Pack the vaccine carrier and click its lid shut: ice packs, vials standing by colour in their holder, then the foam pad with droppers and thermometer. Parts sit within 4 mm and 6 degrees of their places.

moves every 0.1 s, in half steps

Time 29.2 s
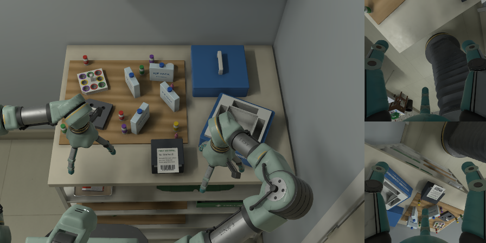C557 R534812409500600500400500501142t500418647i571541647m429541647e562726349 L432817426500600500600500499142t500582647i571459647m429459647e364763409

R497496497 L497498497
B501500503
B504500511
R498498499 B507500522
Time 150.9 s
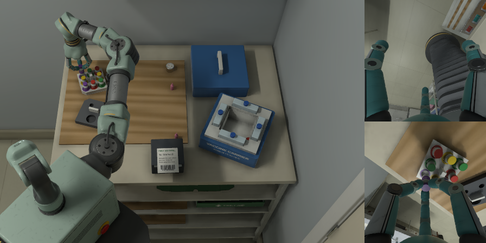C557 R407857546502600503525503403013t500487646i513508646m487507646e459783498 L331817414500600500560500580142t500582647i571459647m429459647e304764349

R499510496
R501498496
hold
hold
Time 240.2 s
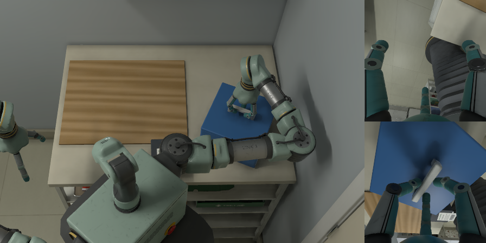C557 R564834481500600500461500408030t500483648i521515647m478515647e594788418 L381817422500600500565500576142t500582647i571459647m429459647e350763358

R528412499t500476498i517508500m483508500e500448500
R543398498t500480499i515506500
R554396497i507503500m492503500
R556404498t500498500i501499500m500499500
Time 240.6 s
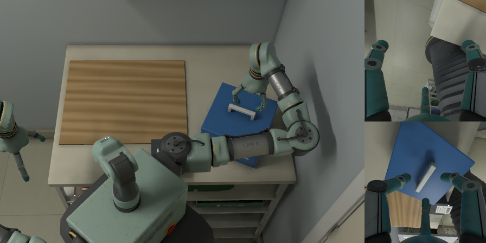C557 R571818481500600500461500408068t500460647i536522647m463522647e594777417 L381817422500600500565500576142t500582647i571459647m429459647e350762359

R549416498
R540436499
R530458498
R520478496
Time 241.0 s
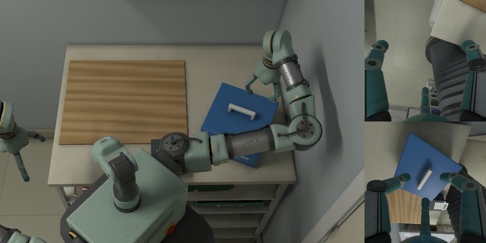C557 R578806481500600500461500408065t500460647i535520647m465521647e593767415 L381817422500600500565500576142t500582647i571459647m429459647e350762359

hold
hold
hold
hold
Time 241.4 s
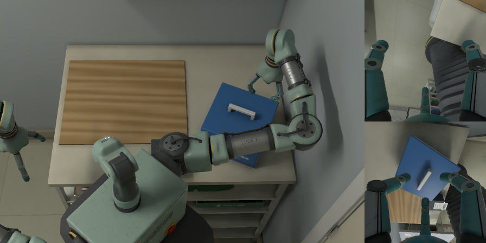C557 R580805481500600500461500408065t500460647i535520647m465521647e592766414 L381817422500600500565500576142t500582647i571459647m429459647e350762359

hold
hold
hold
hold
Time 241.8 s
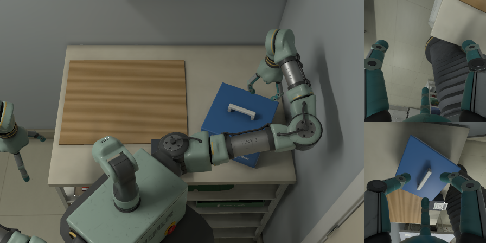C557 R580805481500600500461500408065t500460647i535520647m465521647e592766414 L381817422500600500565500576142t500582647i571459647m429459647e350762359

hold
hold
hold
hold
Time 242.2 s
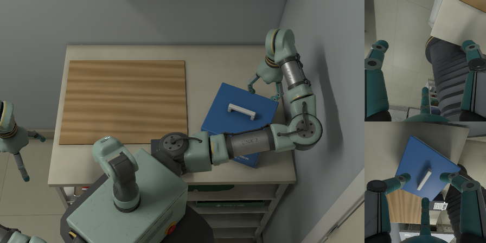C557 R580805481500600500461500408065t500460647i535520647m465521647e592766414 L381817422500600500565500576142t500582647i571459647m429459647e350762359

done
